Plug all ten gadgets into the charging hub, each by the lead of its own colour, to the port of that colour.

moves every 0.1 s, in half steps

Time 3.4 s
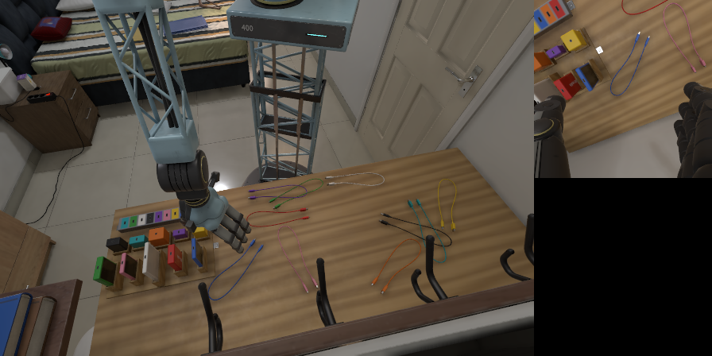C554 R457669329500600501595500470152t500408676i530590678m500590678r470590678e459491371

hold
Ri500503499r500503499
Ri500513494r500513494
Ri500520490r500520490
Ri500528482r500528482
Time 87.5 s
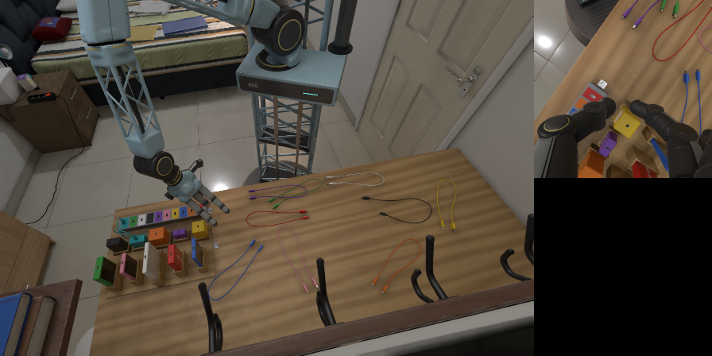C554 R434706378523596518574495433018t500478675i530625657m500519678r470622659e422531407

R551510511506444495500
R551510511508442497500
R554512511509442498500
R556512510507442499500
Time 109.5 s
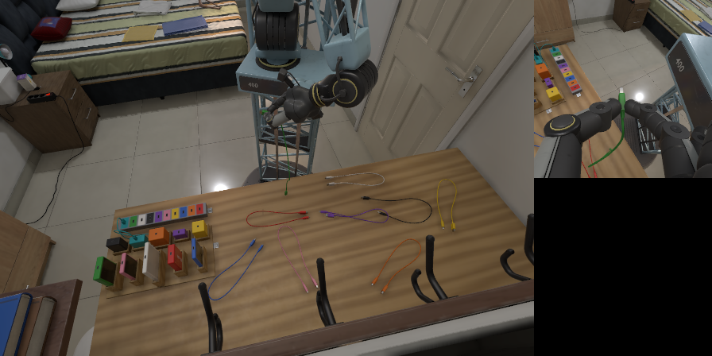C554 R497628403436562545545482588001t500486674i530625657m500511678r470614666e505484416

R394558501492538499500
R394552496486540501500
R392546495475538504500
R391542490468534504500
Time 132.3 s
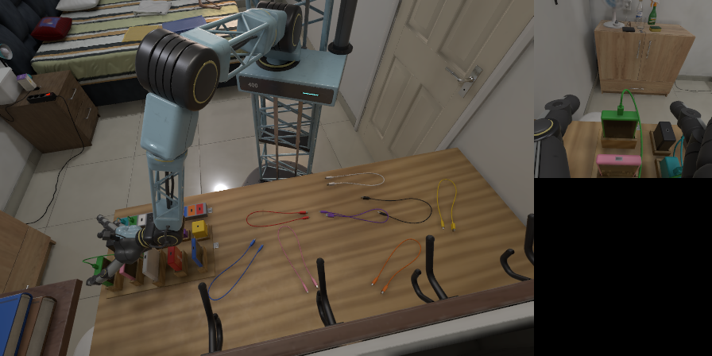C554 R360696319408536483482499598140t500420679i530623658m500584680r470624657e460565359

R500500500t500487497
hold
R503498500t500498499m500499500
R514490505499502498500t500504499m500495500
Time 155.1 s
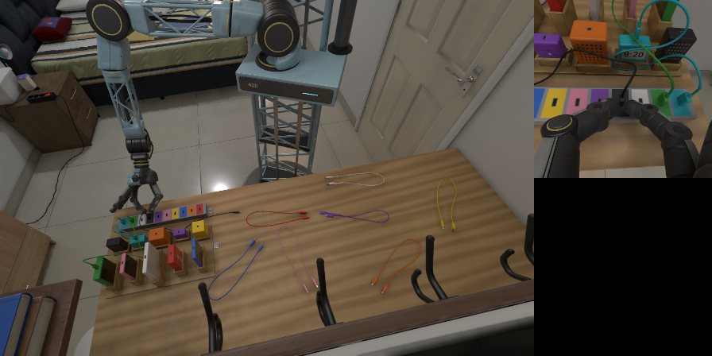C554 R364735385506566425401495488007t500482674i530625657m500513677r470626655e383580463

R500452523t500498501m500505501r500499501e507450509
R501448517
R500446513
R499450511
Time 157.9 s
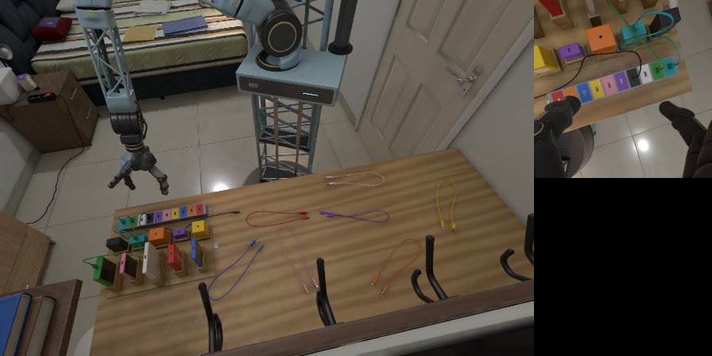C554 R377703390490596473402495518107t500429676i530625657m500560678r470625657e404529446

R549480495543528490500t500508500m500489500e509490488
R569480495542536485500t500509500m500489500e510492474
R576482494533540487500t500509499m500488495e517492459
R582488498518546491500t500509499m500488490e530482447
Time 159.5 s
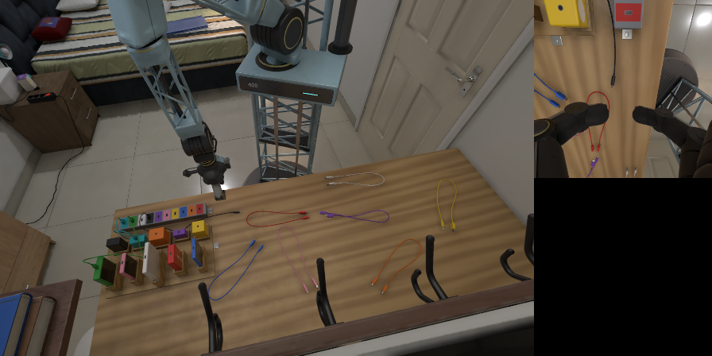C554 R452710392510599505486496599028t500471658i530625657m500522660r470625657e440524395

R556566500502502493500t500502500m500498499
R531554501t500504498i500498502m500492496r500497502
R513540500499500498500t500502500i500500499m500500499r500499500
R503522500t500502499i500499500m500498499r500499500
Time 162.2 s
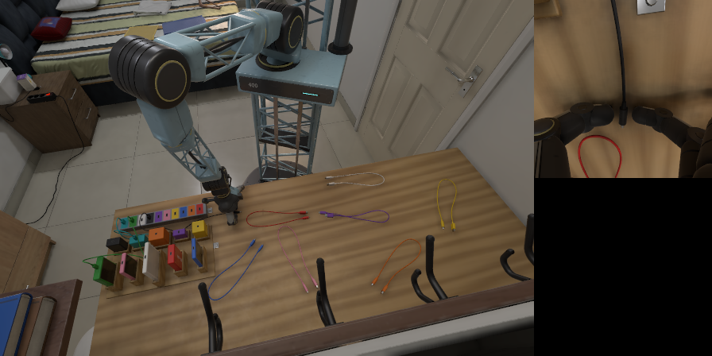C554 R457753387512599504498496600021t500477657i530623658m500521660r470624657e442570367

Rt500504501m500495500
hold
Rt500504501m500496501
Rm500496501
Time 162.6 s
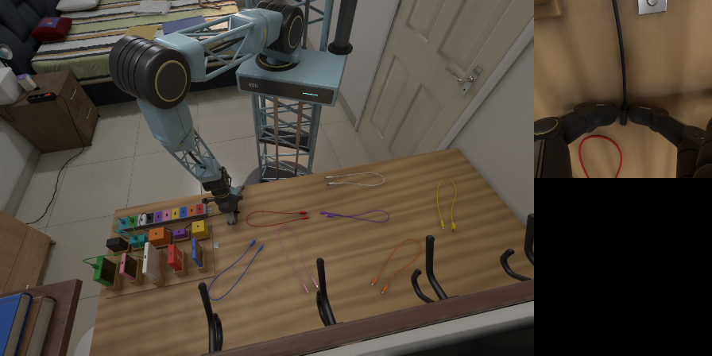C554 R457753387512599504498497600012t500481657i530623658m500516660r470624657e442569367

Rt500503501m500495501
Rt500503500m500495500
Rt500503500m500495500
Rt500500501m500499500
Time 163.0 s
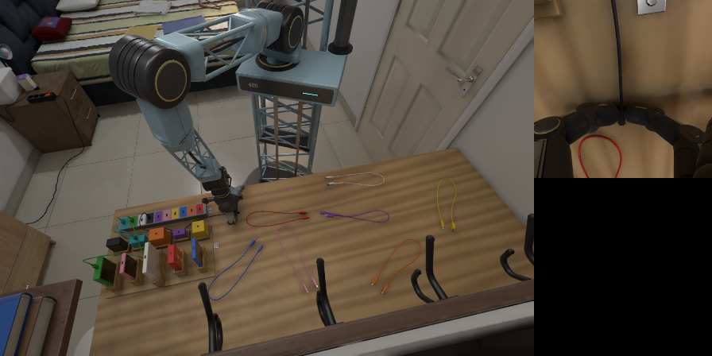C554 R457753387512599504498496600005t500483657i530623658m500512660r470624657e442569367

Rt500501499i500500499m500495498r500499502
R500502500t500502499i500499501r500498502
R500496500i500499501r500496504
R500490500m500495498r500494505
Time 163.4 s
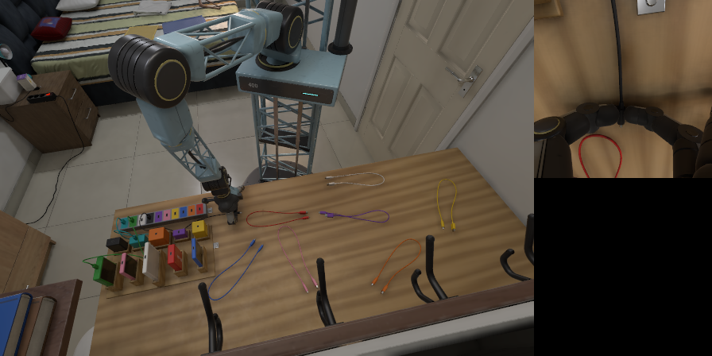C554 R457752387513599504498496600004t500483657i530621660m500511660r470622659e442569367

R501486502e493486508
R500488500t500503499i500499500
R500494500
hold
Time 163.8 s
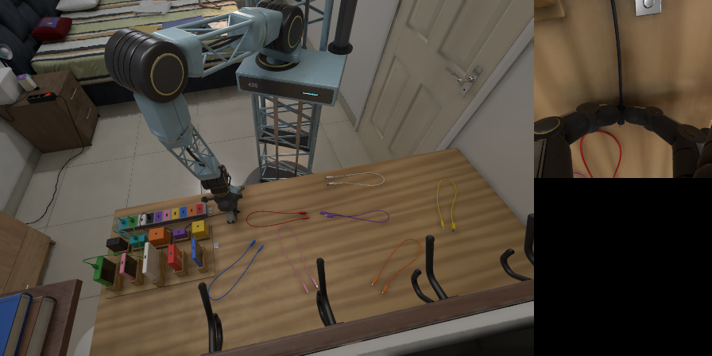C554 R457750387513599504498496600004t500483658i530620661m500510660r470619662e441567368

Ri500498502r500499501
hold
hold
hold
R498500501
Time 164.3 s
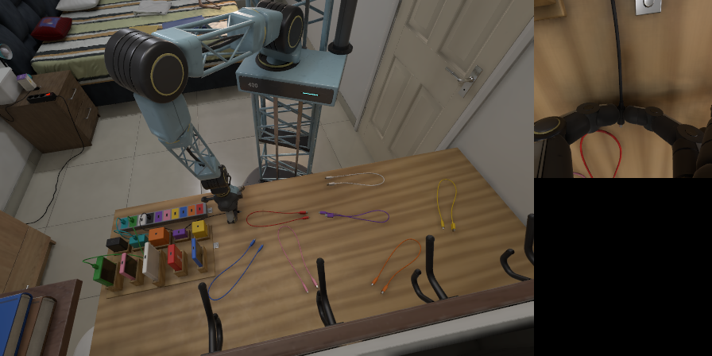C554 R457750387513599504498496600004t500483658i530618663m500510660r470618663e441567369

hold
hold
hold
R497480500
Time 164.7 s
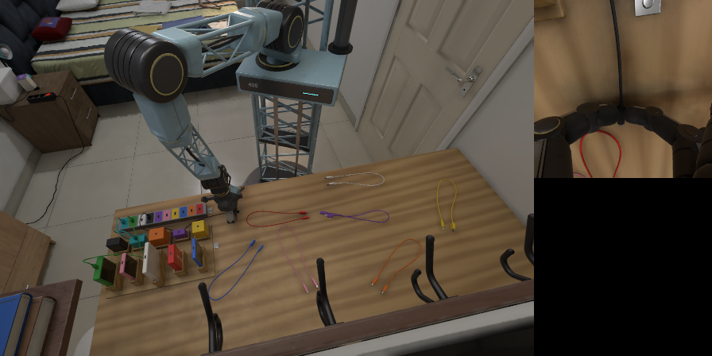C554 R457750388513599504498496600004t500483658i530618663m500510660r470618663e441567369

R489456499498498501500
R469438496494494505500
R451434492486488508500
R436434489474482512500e515438516
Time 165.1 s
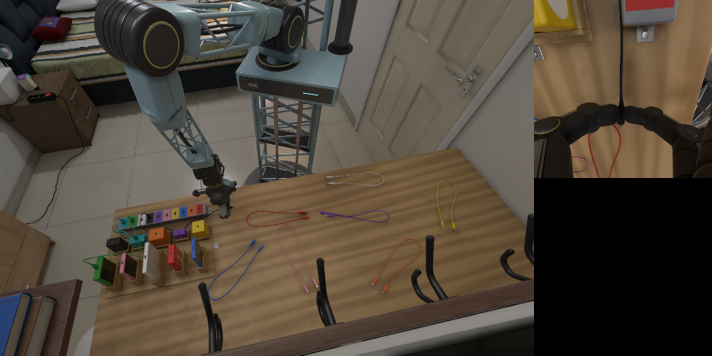C554 R449737386508600497491504600004t500483658i530618663m500510660r470618663e442554372

R427438488464478515500
R423444489457476516500
R420450488454476515500
R419452490451476512500
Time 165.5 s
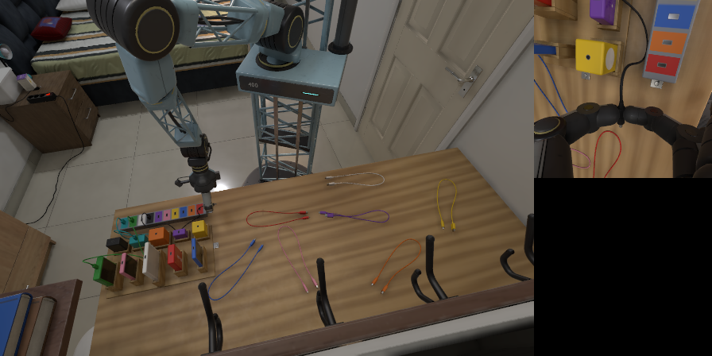C554 R432725382501594466472533590004t500483658i530618663m500510660r470618663e442547376

R416454489451476512500
R410452489457476513500
R407450484464474515500
R403446482474472522500
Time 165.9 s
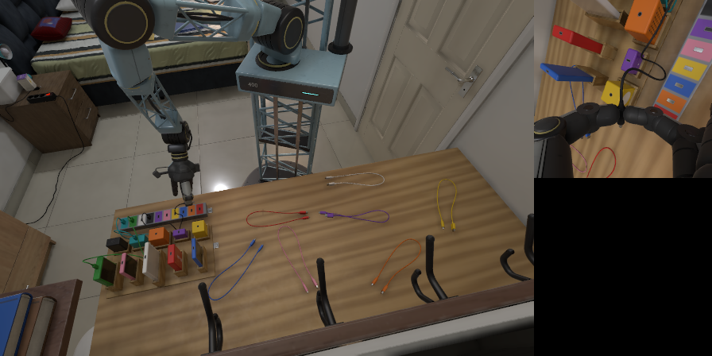C554 R412714378501581441451552570004t500483658i530618663m500510660r470618663e427547388

R403446482483472531500
R406446479486472534500
R408448480484472535500
R407448481481470535500t500504498m500495498
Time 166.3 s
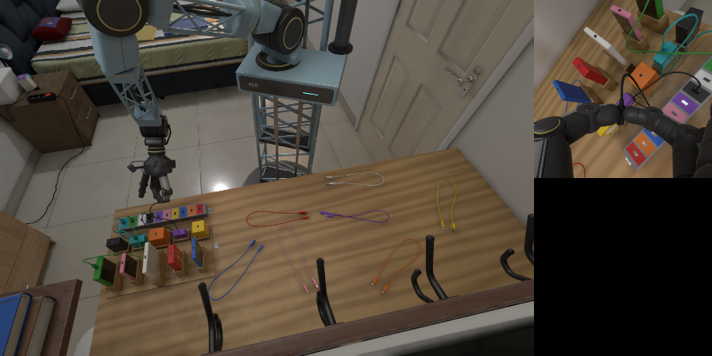C554 R392702373496573432425544550003t500484658i530618663m500510660r470618663e425543393

R407450481479470534500
R407452481476470531500t500505498m500493497r500498501
R408456480474468528500
R407460478471468528500t500506497i500499501m500491495r500498502
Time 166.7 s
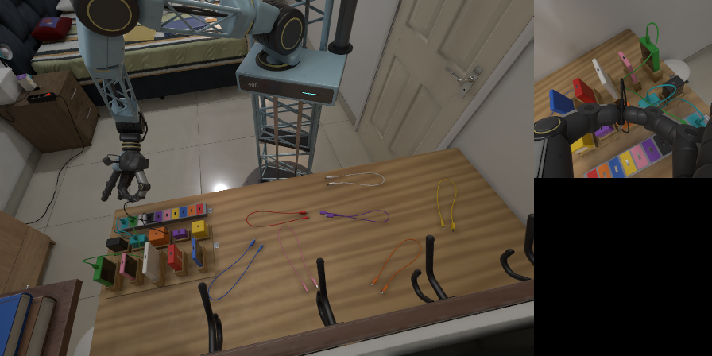C554 R372691368500559419408531523003t500484658i530618663m500510661r470616664e418545399

R405464475468468524500
R406474469469468522500t500507496m500489494r500498502e443570537
R407488465469470519500i500500499r500501499
R424512460469472516500t500508495m500488493e437598546
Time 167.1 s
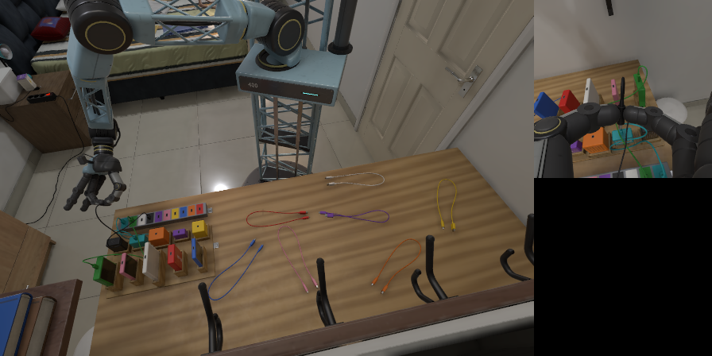C554 R352687361514540410402518493003t500484658i530616664m500510661r470615665e406559407

R441534460471476512500e440612547
R455548461473478508500t500509495i500502498m500486492r500498501e452620540
R473558462476480506500e455620550
R486564465481482505500t500510494i500504497m500485491r500496503e458616560
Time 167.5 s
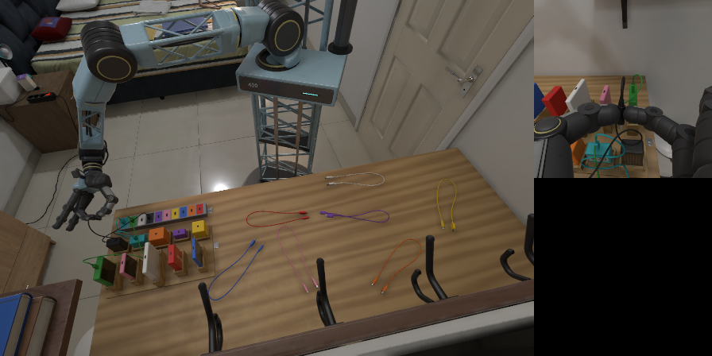C554 R344697352529525408404510472003t500484658i530612668m500510661r470614665e395584417

R490564470481484505500m500484491r500495503
R492562473482486503500e480618556
R493560475486488501500t500511493i500503498m500483489r500496502e488616557
R491552485488492501500
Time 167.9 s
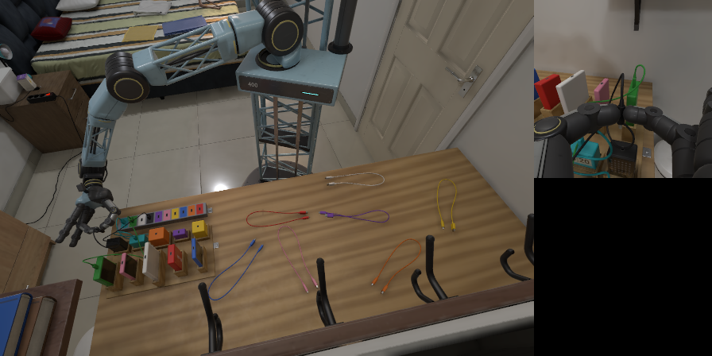C554 R342710347540514409408503460003t500484658i530614666m500510661r470609668e390610428

R496550488493496501500t500512493i500501499m500482488r500498501
R501542489
R502526496499500498500t500513492i500499501m500480487r500496503
Ri500495503r500495503
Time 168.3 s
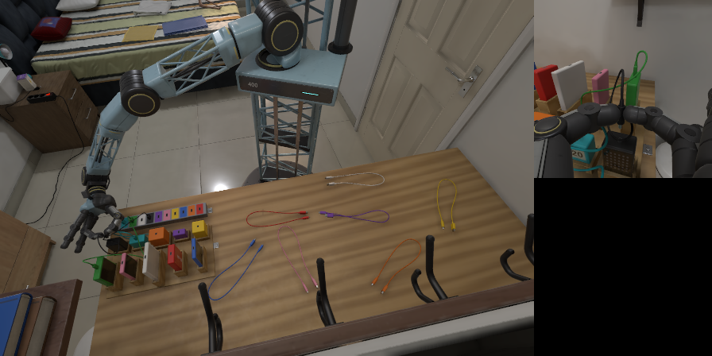C554 R342717346542512410409503458003t500484658i530615665m500510661r470607670e392626431

R502502499500502500500t500511494i500492505m500484490r500493504
Rt500510494r500492504
Ri500492505r500492504
Ri500492505r500494503
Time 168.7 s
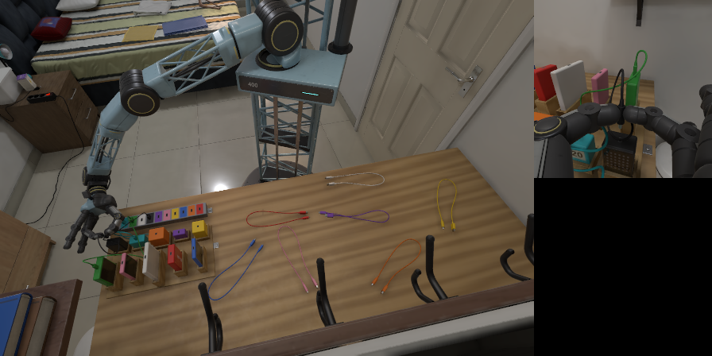C554 R343717346541512410409503459003t500484658i530605671m500510661r470598675e392625431

R500508497
R504518495
R505524494
R502522493
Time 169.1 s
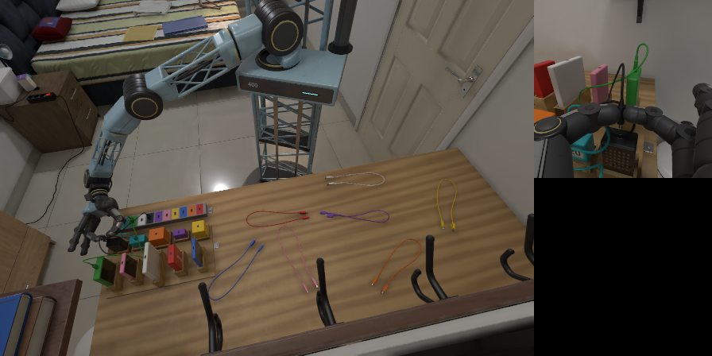C554 R343721344541512410409503459003t500484658i530600675m500510661r470596676e393629431

R502514496
R502504499
hold
hold
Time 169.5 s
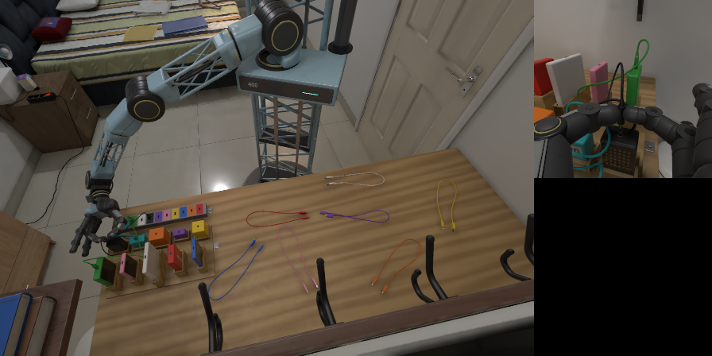C554 R343722344541512410409503459003t500484658i530600675m500510661r470596676e393632431

R494500515497500502500
R488502527495500504500
R492508522
R498510507
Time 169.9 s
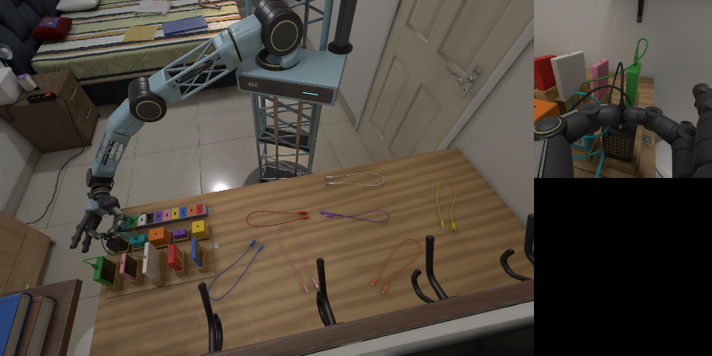C554 R342723348541511409409500459003t500484658i530600675m500510661r470596676e393635434

R502508493
R504504489
R506500485
R509500483
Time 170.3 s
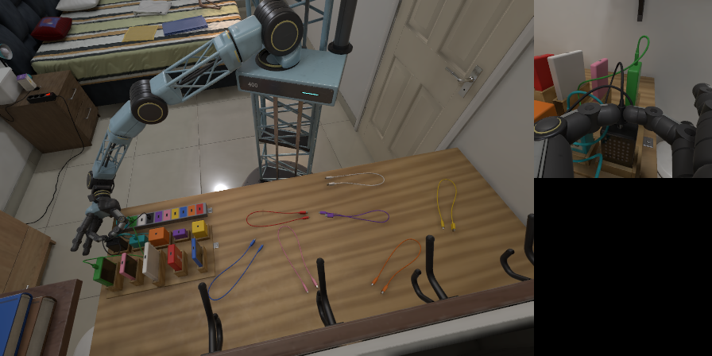C554 R343724345541511409409500459003t500484658i530600675m500510661r470596676e394636433

R509500483
R506500485
R502498493
R500496503
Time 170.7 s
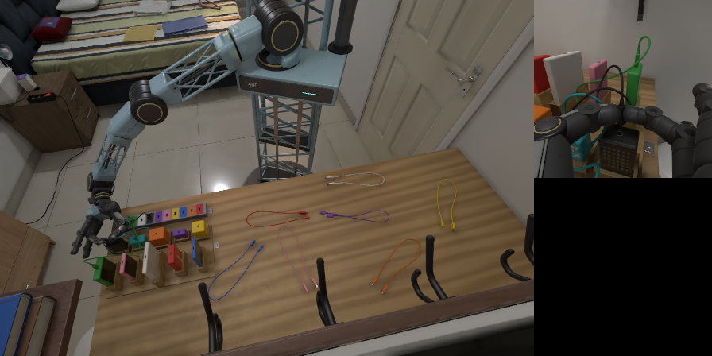C554 R344724343541511409409500459003t500484658i530600675m500510661r470596676e395636431

R496492511
R494490515
R494492512
hold
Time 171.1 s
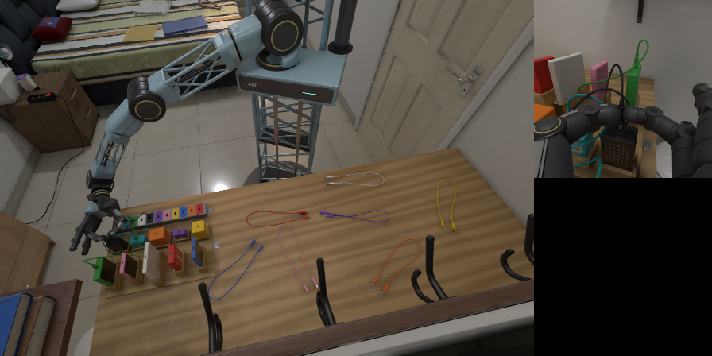C554 R343722346541511409409500459003t500484658i530600675m500510661r470596676e393634432

hold
hold
R500502503499498498500
R499504506
R501508504
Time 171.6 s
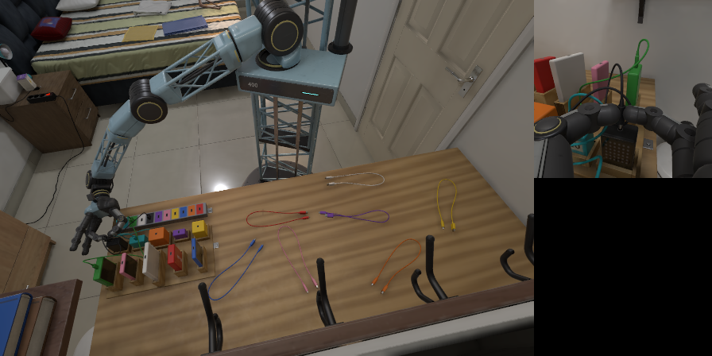C554 R342723346542510410409501458003t500484658i530600675m500510661r470596676e394636433

R500506500
R504506492
R508502484
R510498480
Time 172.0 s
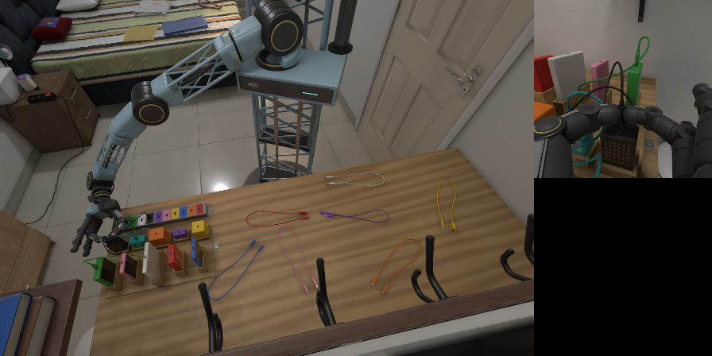C554 R343724345542510410409501458003t500484658i530600675m500510661r470596676e395638433

R508498481
R506500485
R507500487
hold
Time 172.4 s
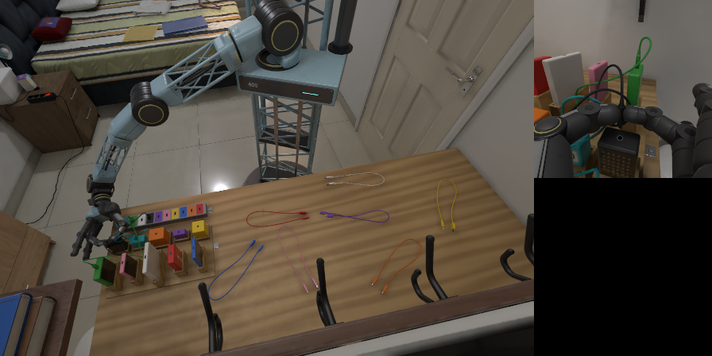C554 R345724341542510410409501458003t500484658i530600675m500510661r470596676e395637431

hold
R495498509
R492496519
R492488522
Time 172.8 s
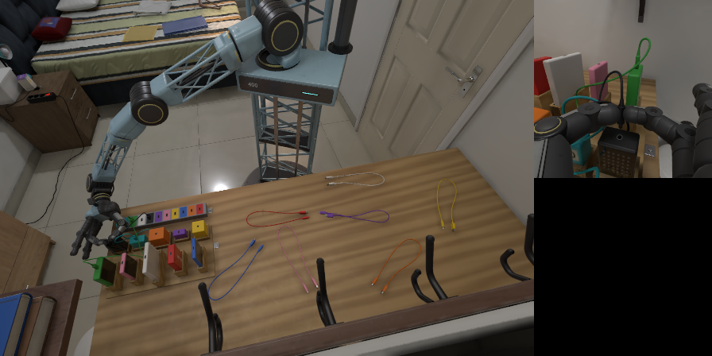C554 R344723343542510410409501458003t500484658i530600675m500510661r470596676e395636432

R493484521
R494488512
R496496505
hold
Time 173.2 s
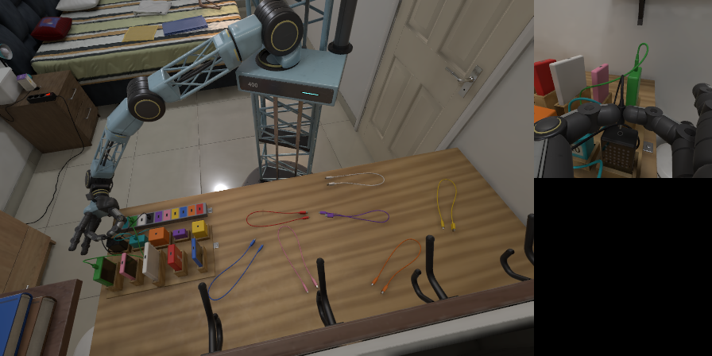C554 R343721345542510410409501458003t500484658i530600675m500510661r470596676e393633433

hold
R501494502498500501500
R503492500
R500500500
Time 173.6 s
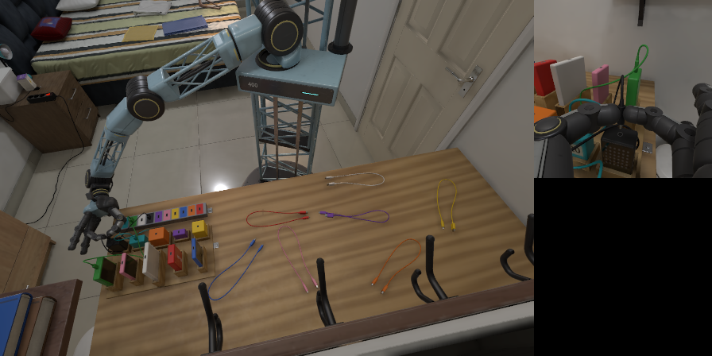C554 R343720346541509410409500458003t500484658i530600675m500510661r470596676e393632433

R502512499
R500514500
R500510500
R500510500
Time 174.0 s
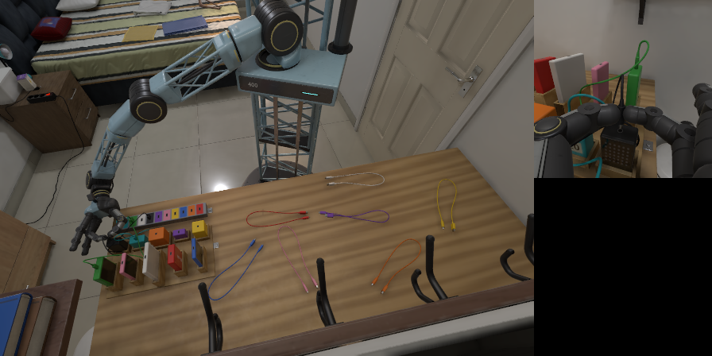C554 R343723346542510410409500458003t500484658i530600675m500510661r470596676e394636433

R500512500
R500508500
R500502500
hold
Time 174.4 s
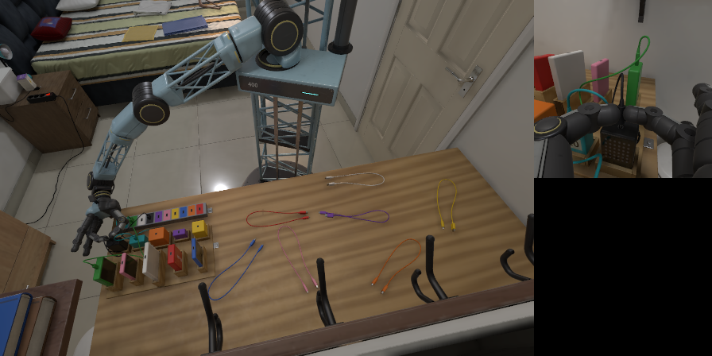C554 R343724346542509410409500458003t500484658i530600675m500510661r470596676e395639434

hold
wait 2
Re496502511
hold
Re495502514
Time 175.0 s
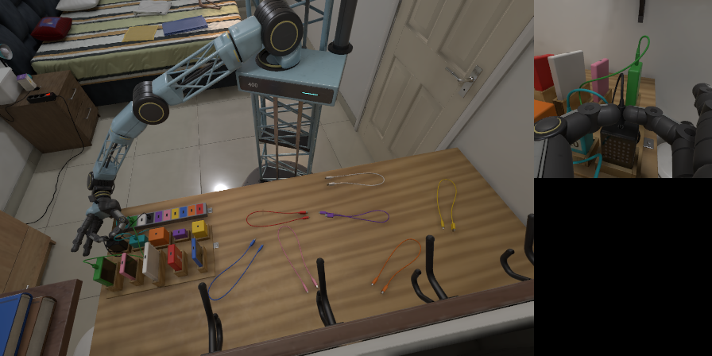C554 R343724346542509410409500458003t500484658i530600675m500510661r470596676e394639435

hold
R501502502e497508512
R500504500e499508511
R500506500t500511494m500482489r500499501e500510510
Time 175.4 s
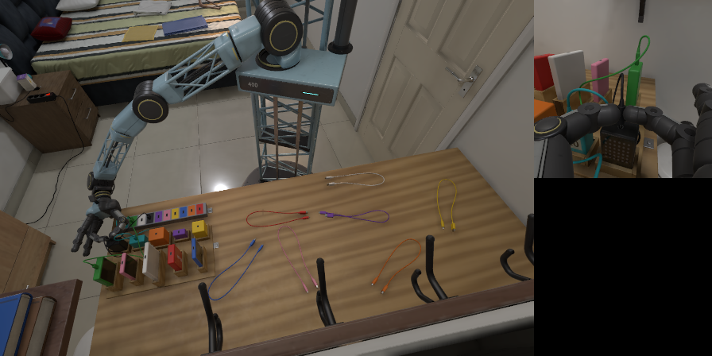C554 R343725345542509410409500458003t500484658i530600675m500510661r470596676e394640438

Rt500514492m500479486e501508504
Rt500516490m500476483
Rt500518488m500473480
Rt500519487m500470478
Rt500517488m500473480
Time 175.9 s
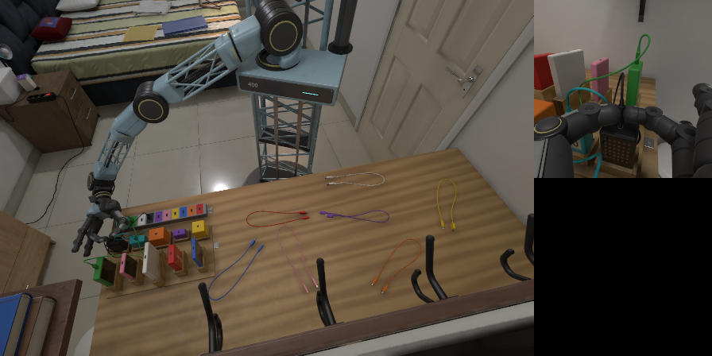C554 R343725345542509410409500458002t500484659i530600675m500510661r470595677e394640438

Rt500508496m500487493
R501500502t500499500m500500499
Rm500501500
R500500500t500499500
R502500496511500504500t500498500m500502500
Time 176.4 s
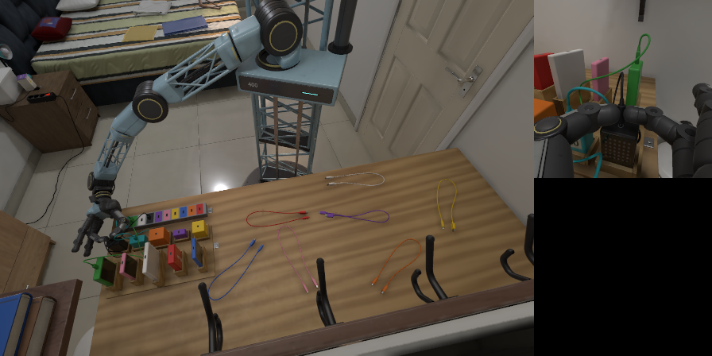C554 R343725345542509410409500458004t500484659i530600675m500511661r470595677e394640438

R502500493525500509500t500497500m500503500e472412496
R503496490531500514500t500494500i500506497m500508500r500507496
R505498491535498516500i500514491m500507499r500517491
R502498493527498512500t500496499i500513491r500523486
